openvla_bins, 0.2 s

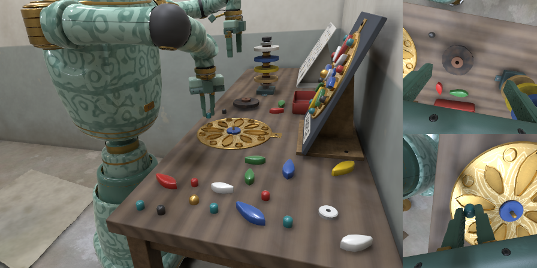R 24 -75 948, 8 91 40, 99 -12 7, 16. L 135 -333 1128, 9 91 41, 40 -41 82, 110. Base. Camera 388, -8 -91 -41

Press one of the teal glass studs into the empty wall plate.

129 129 150 128 128 128 19 128 128 128 128 128 128 255 128 128 128
